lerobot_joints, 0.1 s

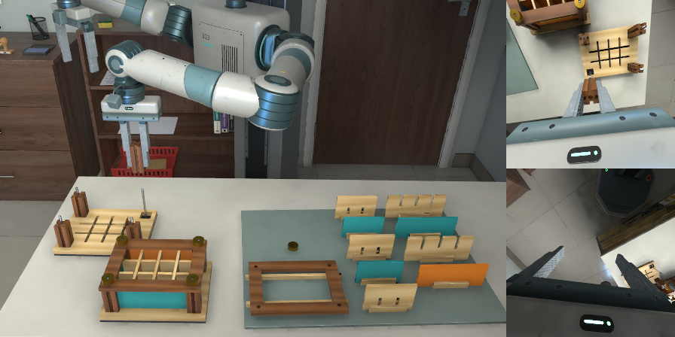R joints 119 54 -88 122 -62 102 -109, 453 -271 310, 0 0 -100, 0 100 0, 128. L joints 95 33 -82 104 -84 99 110, 586 141 188, 1 0 -100, 62 -79 1, 27. Torso joints 598. Base. Camera 1204 1005 801, -66 -53 -52, -63 77 1
{"right_j1.pos": 118.6, "right_j2.pos": 54.3, "right_j3.pos": -88.3, "right_j4.pos": 121.6, "right_j5.pos": -62.4, "right_j6.pos": 101.9, "right_j7.pos": -109.5, "right_grip.pos": 100, "left_j1.pos": 94.7, "left_j2.pos": 33.1, "left_j3.pos": -81.5, "left_j4.pos": 104.0, "left_j5.pos": -84.1, "left_j6.pos": 99.4, "left_j7.pos": 109.9, "left_grip.pos": 21, "t1.pos": 598.0, "forward.pos": 0.0, "left.pos": 0.0, "turn_left.pos": 0.0}

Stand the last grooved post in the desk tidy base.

{"right_j1.pos": 118.6, "right_j2.pos": 54.3, "right_j3.pos": -88.3, "right_j4.pos": 121.6, "right_j5.pos": -62.4, "right_j6.pos": 101.9, "right_j7.pos": -109.5, "right_grip.pos": 100, "left_j1.pos": 93.9, "left_j2.pos": 33.2, "left_j3.pos": -81.8, "left_j4.pos": 104.0, "left_j5.pos": -84.4, "left_j6.pos": 99.0, "left_j7.pos": 109.8, "left_grip.pos": 0, "t1.pos": 598.0, "forward.pos": 0.0, "left.pos": 0.0, "turn_left.pos": 0.0}
